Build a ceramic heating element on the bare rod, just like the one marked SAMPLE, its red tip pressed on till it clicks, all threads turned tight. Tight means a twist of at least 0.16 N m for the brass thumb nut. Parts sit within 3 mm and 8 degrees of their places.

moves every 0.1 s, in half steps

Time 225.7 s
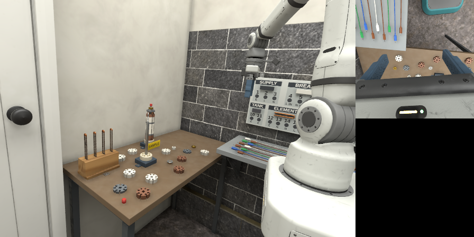C513 R581518461500600500455501411110e594421377

hold
B503500500
B511500500
B521500499
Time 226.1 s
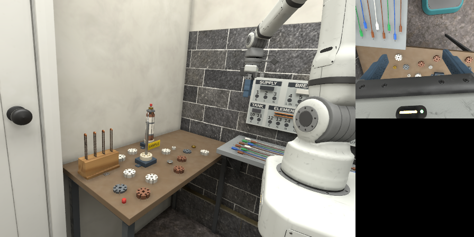C513 R579518463500600501455501411110e592421378

B531500499
B538500498
B543500498
B546500497
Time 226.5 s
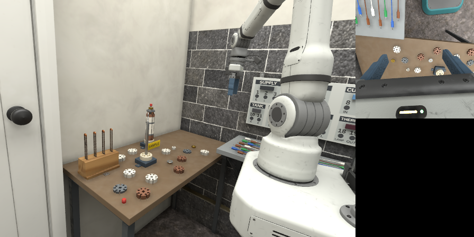C513 R563518470500600501455501411110e578421385

B546500497
B542500496
B536499496
B528499496
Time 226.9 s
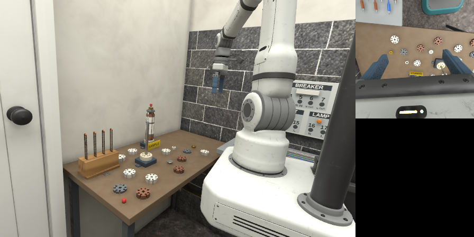C513 R548518478501600500455501411110e562421393

B517499497
hold
hold
hold
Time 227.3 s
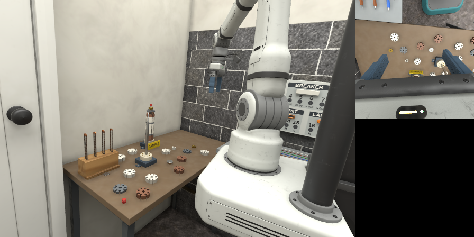C513 R546518479500600501455501411110e559421395

hold
R500502500 B500500500
R502510500e500512500
R500526500e500528500
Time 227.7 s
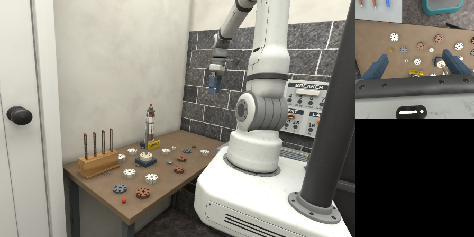C513 R546520479500600500455501411110e558422395

R498542500e500540500
R500550500e499544504
R500552500e499544504
R500548500e500542502
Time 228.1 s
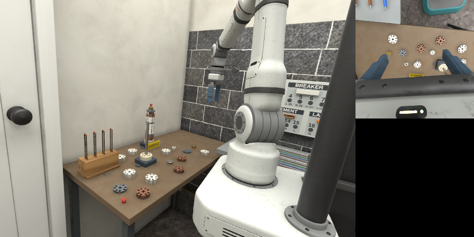C513 R546531479500600500455501411110e558431396

R500542500e500542500
R500540500e500542500
R500538500e500542498
R500532500e501542496
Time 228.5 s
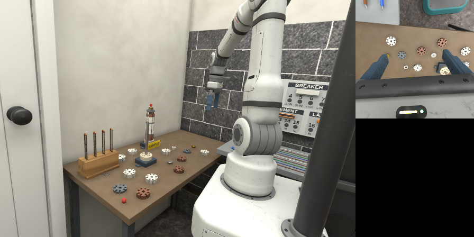C513 R546540479500600500455501411110e558441396

R500520500e501534494
hold
hold
hold
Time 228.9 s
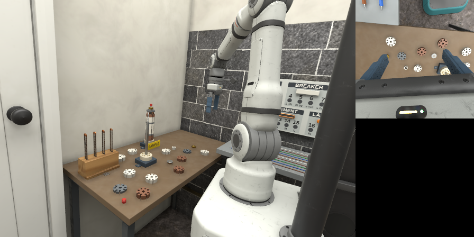C513 R546541479500600501454501411110e558445395

hold
hold
R493514495500500500460
R484532488498498500460
R471554480498496500460
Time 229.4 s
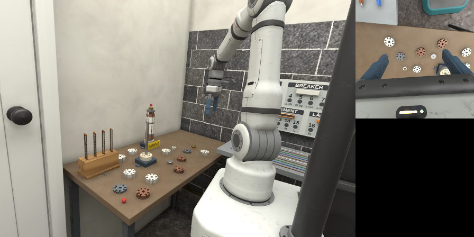C513 R544544478500600500455500411105e558445396

R460574473500494500463
R453584468500494500500
R453586468500494500500
R453586468500494502500
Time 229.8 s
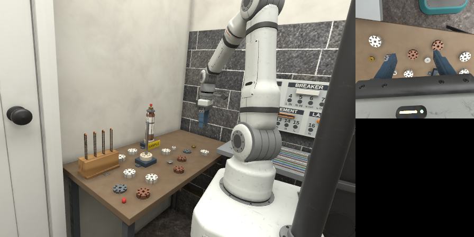C513 R535562472501600500459500409069e555446402

R453586468500494502500
R453586468500494500500
R453586468500494500500
R453586468500492502500
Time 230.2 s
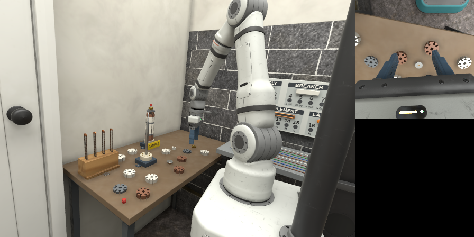C513 R524581465501600500463500407068e547449412

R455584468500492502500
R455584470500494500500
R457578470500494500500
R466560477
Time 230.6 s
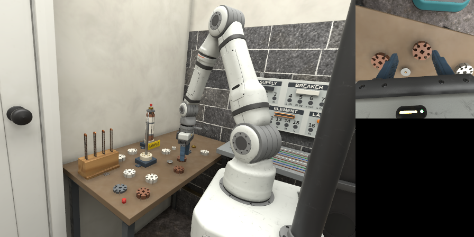C513 R514599458501600500468500405068e535457424

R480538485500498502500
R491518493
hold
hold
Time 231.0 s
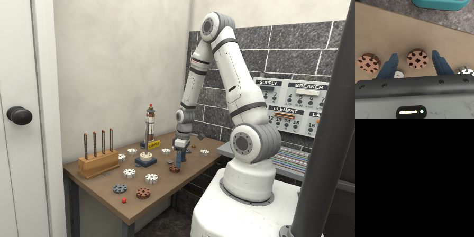C513 R511605456500600500469500405068e531460427

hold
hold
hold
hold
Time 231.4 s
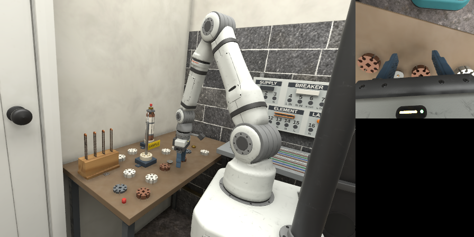C513 R512604456500600500469500405068e531460427

R482500503500494500500
R463500507500486500500
R435500511500478500500
R419500512500474500500
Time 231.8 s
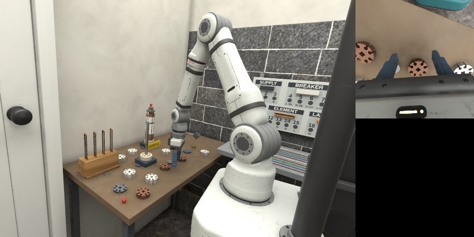C513 R504604458500600500478500402068e527461427

R427498511500476500500
R451498507500484500500
R476500503500492502500
hold
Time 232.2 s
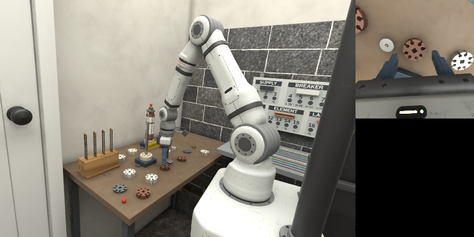C513 R492604460500600500491500400068e521463427

hold
hold
R500512502
R500524502
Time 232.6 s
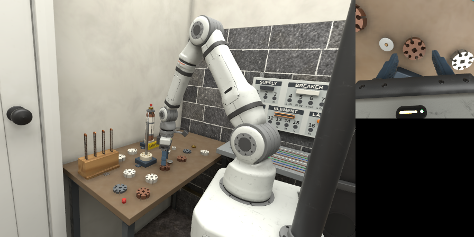C513 R492605460500600500491500400068e521464427

R500532502
R500532500
R500524500
R500514500
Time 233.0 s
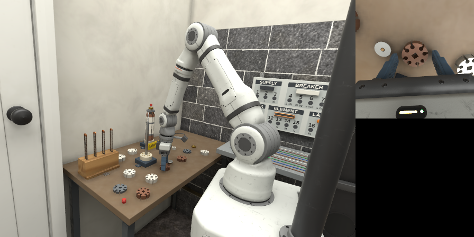C513 R492612460500600500491500400068e517468431

hold
R502502500
hold
R500500500
R500500500500500500475
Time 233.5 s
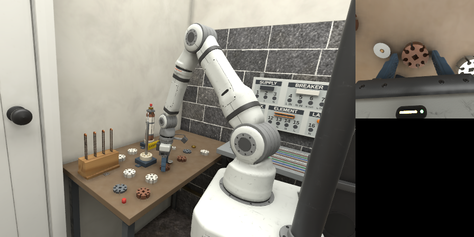C513 R492613460500600500491500400068e517469432

hold
hold
hold
hold
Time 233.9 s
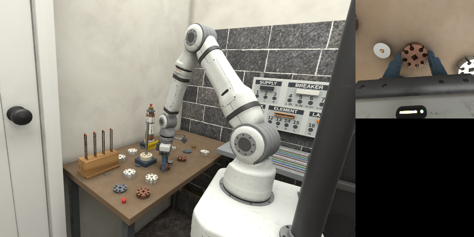C513 R492613460500600500491500400051e517469432

hold
hold
R500498500500500500490
hold
hold
R500500500
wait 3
R500484500
R500464500500498500500
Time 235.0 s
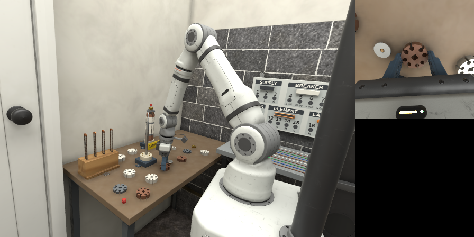C513 R492612460500600500491500400051e518468431

R498436500500494500500
R496414501500490500500
R494402501500486500500
R494400503500484500500
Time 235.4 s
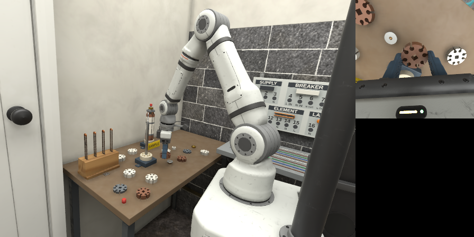C513 R491594460499600500498500400051e526458421

R490400503500482498500
R488400504500482498500
R487402506498482500500
R485402508498484500500
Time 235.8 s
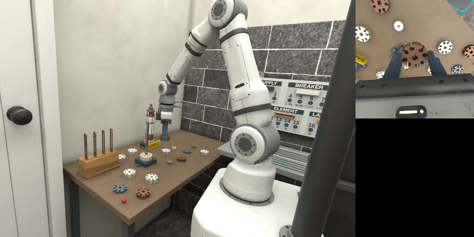C513 R489573461500600500512500401051e535451410

R483402510500484500500
R477402511500482500500
R472406514500480500500
R462412518500480500500
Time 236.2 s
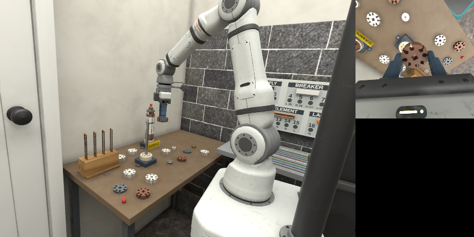C513 R485551464500600500525500403051e540448404

R445432526500480500500
R434456532500480500500
R444484530500484500500
R460500520500490502500
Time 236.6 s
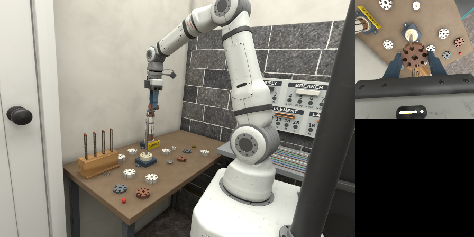C513 R472541470501600500538500408051e534451408

R481504509500496502500
hold
hold
hold
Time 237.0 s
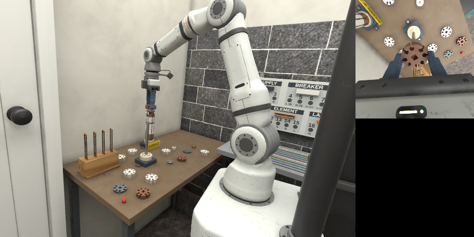C513 R470542471500600500540500408051e533452409

R494510501500500500507
R488522500
R488530500
R492534499
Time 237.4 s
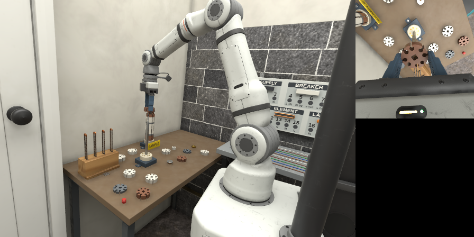C513 R468546471500600500540500408051e531453411

R496548501
R498560500
R500558500
R502546500498500500500
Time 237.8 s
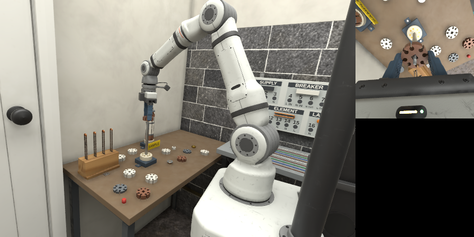C513 R467557471500600500540500408051e527455414

R500540500497500507500
R500540500494500515500
R500530500490500526500
R500518500486500532500
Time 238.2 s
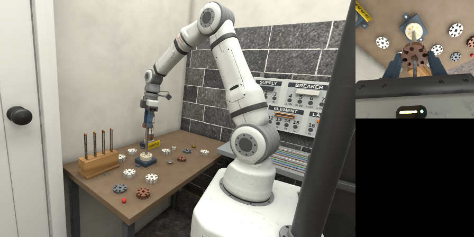C513 R467565471489599495540500409051e527456417

R500514498485500535505
R500514498483500535500
R500514498483500535500
R500516500485500535500
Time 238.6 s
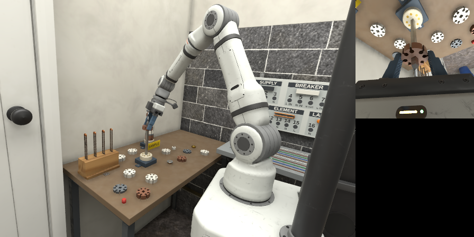C513 R467568471463592484540500408051e532457421

R500524500485500535500
R500534500485500535500
R500562500490500526500
R500590500494500513500
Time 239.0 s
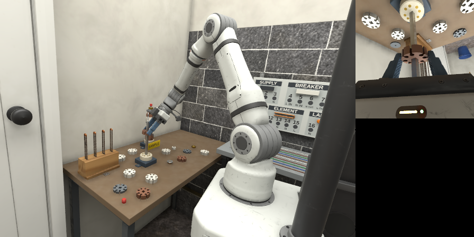C513 R467576470443578476540500408051e532461431

R500606500497500505500
R500602500
R500574500
R500544500
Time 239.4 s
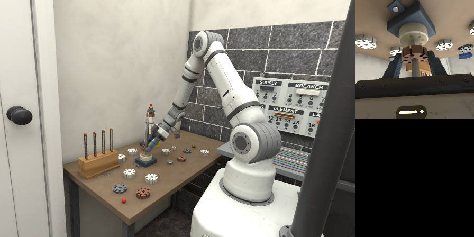C513 R467596470441577474540499408051e526472443

R500522500
R500512500
hold
hold
hold
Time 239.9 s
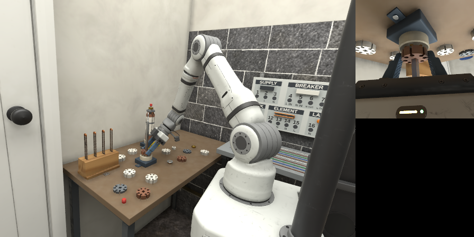C513 R467600470441577474540500408051e525474444

R500502500
R500506500
R500510500
R500510500
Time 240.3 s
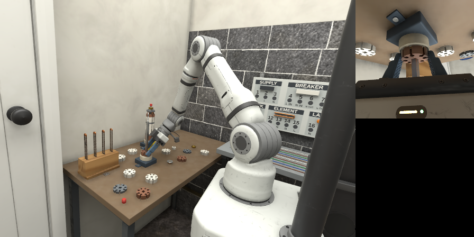C513 R467601470441577474540500408051e524475445

R500500500
hold
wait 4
R500500500500500500517
R502498500
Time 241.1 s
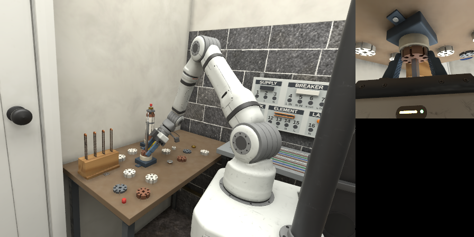C513 R467601470441577474540500408051e524475445

R502498502
R502498502
R504498501
R515492506
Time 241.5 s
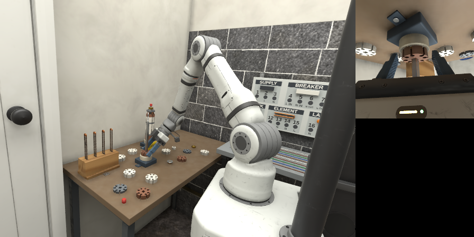C513 R467601471441577474540500408068e525475445

R530484512502498500500
R553482521505490491500
R572488526508484483500
R572500524511480478500
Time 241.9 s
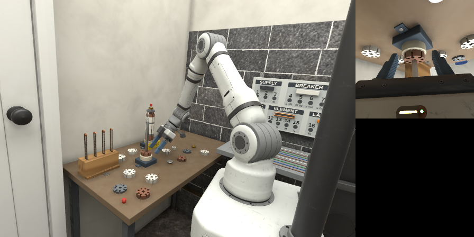C513 R478597475448581473545500411068e531472445

R563510519515476476500
R555514516516476473500
R553516517518476473500
R553516517519476475500
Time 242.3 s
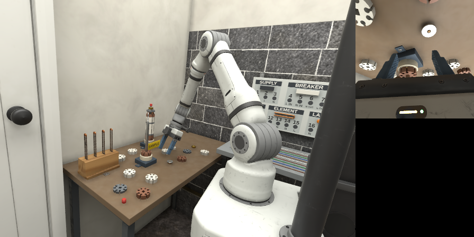C513 R491600479468592476560500420068e532470444

R553516517521476477500
R553516517521476477500
R553514519521476477500
R551514519523476478500
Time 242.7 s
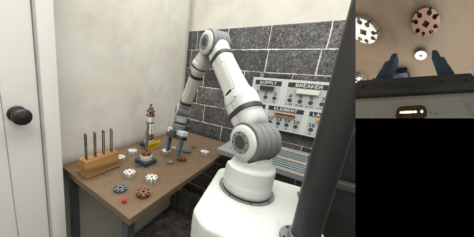C513 R503603483487598487574500432068e532469442

R549512519523478480500
R538508515518482485500
R523506509513488490500
R511504505
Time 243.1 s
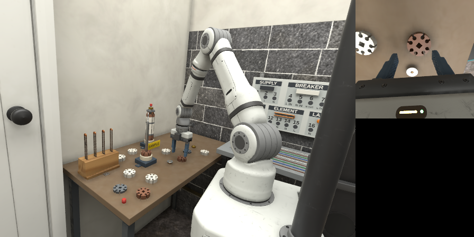C513 R511605486499600499582500443068e533468441

hold
hold
hold
R510508499500498500500
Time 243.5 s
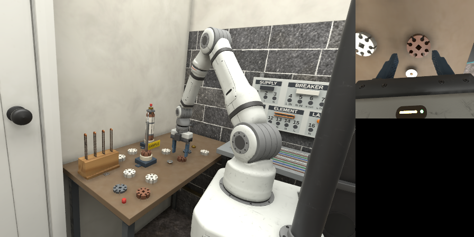C513 R511606486500600500582500443068e532468441

R518518499
R516526500
R508530501
R502524500
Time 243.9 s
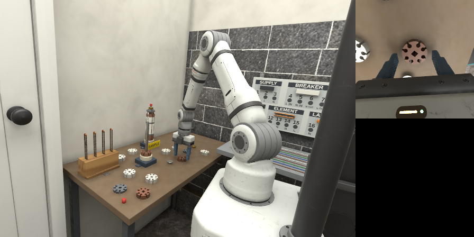C513 R514611486500600500583500444068e533471444

R500516500
hold
hold
hold
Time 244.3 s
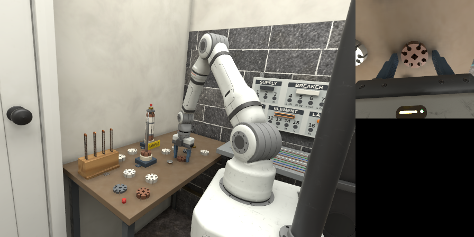C513 R514613486500600500583500444068e532472446

R500500500500500498475
hold
R500500500500500500500
hold
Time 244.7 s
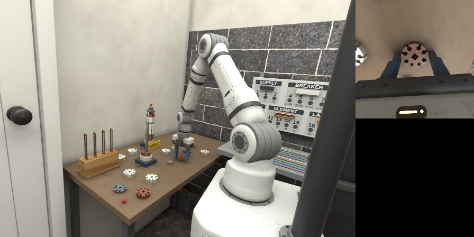C513 R514613486500600500583500444053e532472446

hold
hold
hold
hold
R500484500500500500490
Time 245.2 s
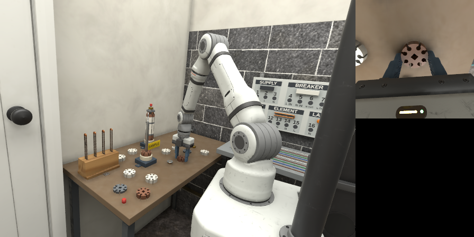C513 R514613486500600500583500444051e532472446

R500464500500502500500
R498436498500508500500
R492414497500516500500
R485400496500522500500
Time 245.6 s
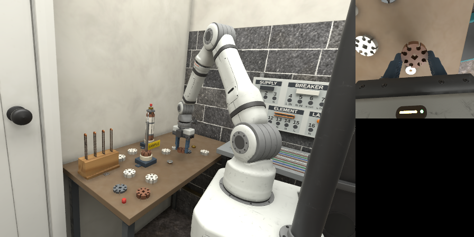C513 R513597486500600500578500437051e535465438

R481400495500524500500
R477402493500526500500
R470402490498526500500
R464404489498526500500
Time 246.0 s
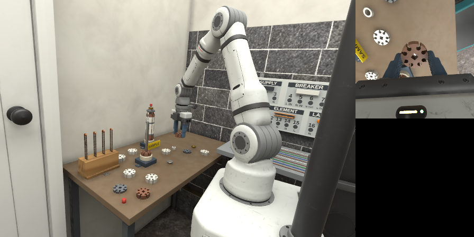C513 R507576484500600500564500423051e539456424

R458410486500526500500
R451414485500526500500
R445416484500526500500
R439420481498526500500
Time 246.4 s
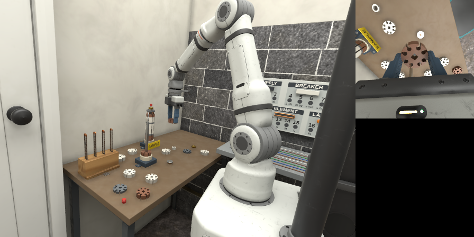C513 R496557480500600500547500412051e540451414

R432426478498526500500
R428434476500528500500
R424442475500528500500
R417458474498528500500
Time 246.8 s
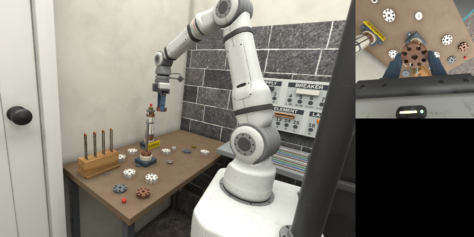C513 R480543475500600500528500404051e537451409

R415474474498526500500
R432492479500520500500
R457502484500514502500
R481504493
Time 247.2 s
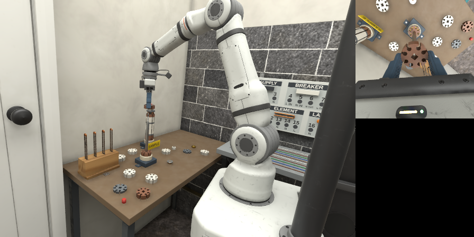C513 R467542471500600500514500401051e531453410

R496500499
hold
hold
R500512500500500500507
R500524502
